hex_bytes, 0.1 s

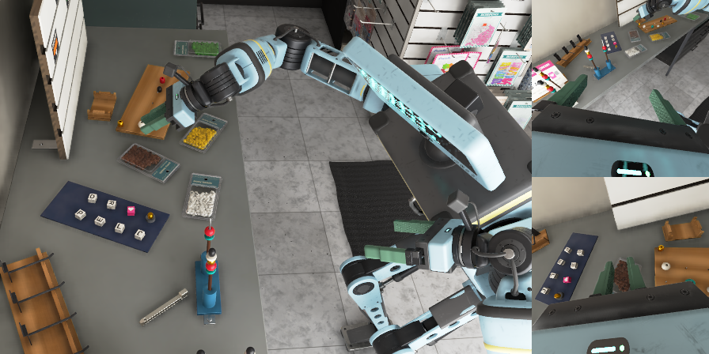R -180 917 1016, -79 61 -8, -12 -2 99, 24. L 293 760 601, -76 50 43, 61 29 74, 110. Base. Camera 1832, 8 72 69, 99 -11 0

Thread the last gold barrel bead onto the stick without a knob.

7FF9078A079A809858C89800800800800800800000800800800
